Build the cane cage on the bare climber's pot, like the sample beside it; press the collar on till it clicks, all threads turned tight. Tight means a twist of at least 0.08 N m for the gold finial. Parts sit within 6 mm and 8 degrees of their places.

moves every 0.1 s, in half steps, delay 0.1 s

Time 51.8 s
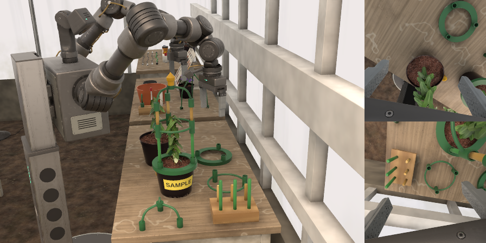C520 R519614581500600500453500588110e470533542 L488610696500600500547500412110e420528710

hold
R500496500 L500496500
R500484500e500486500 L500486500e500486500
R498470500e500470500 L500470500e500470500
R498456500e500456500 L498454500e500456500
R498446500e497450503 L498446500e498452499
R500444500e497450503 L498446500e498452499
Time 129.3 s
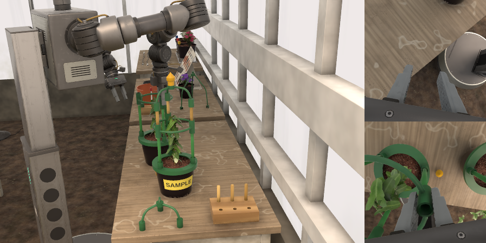C520 R471629657499600499547500412021e506533616 L411652754534587463427500432040e338556794

R500530500
R500528500
R498520499
R500512500502500501518
hold
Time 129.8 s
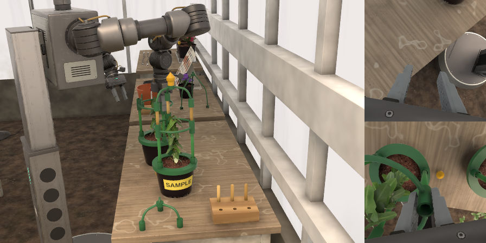C520 R471636657499600499547500412021e507539617 L411652754534587463427500432040e338556794

hold
hold
hold
R500498500
hold
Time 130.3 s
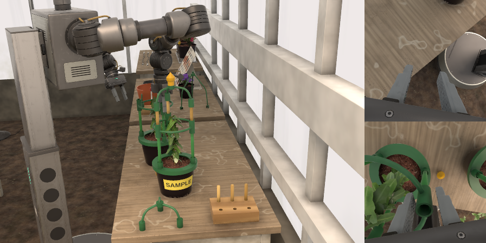C520 R471636657499600500547500412039e507539617 L411652754534587463427500432040e338556794

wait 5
R498500499
hold
hold
hold
R500474500
R503448499500500500497
R514426493e494430478
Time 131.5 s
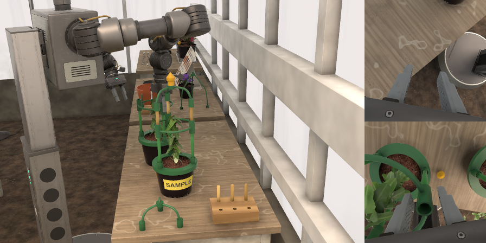C520 R470635657499600500547500412039e507538616 L411652754534587463427500432040e338556794

R531424483e496430459
R562450468
R588486452500500500500
R605508442
R607512443
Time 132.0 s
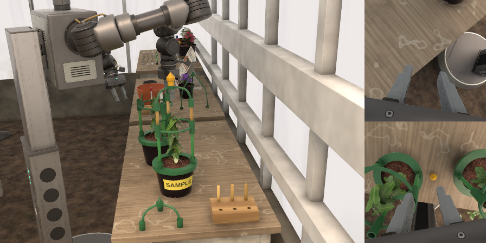C520 R482621652499600500547500412036e508526603 L411652754534587463427500432040e338556794

R607512443
R600512443
R596516439e500508435
R592522433
R584530425
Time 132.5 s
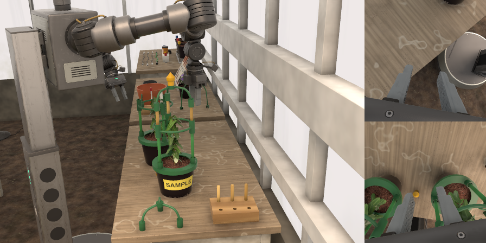C520 R508625637499600500547501412036e510530582 L411652754534587463427500432040e338556794

R577538415
R564542412
R554548408499500497500
R543554405
R533560403
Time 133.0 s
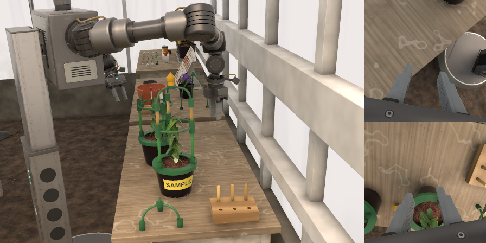C520 R526634616499600500547500412036e509536565 L411652754534587463427500432040e338556794

R522562403e481542431
R514564401e479542432
R512564401
R511564403e475544442 Le500500500
R511564403e471546444
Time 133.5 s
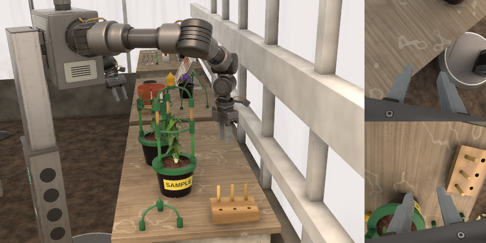C520 R532650591499600500547500412036e504546549 L411652754534587463427500432040e338556794

R511566403
R510564404
R509564413
R506558440
R504552469
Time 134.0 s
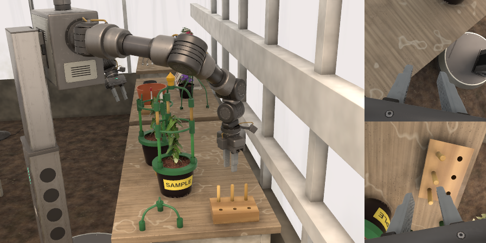C520 R534666567499600500547500412036e498556539 L411652753534587463427500432040e338555794

R501530492
R500512500
hold
hold
hold
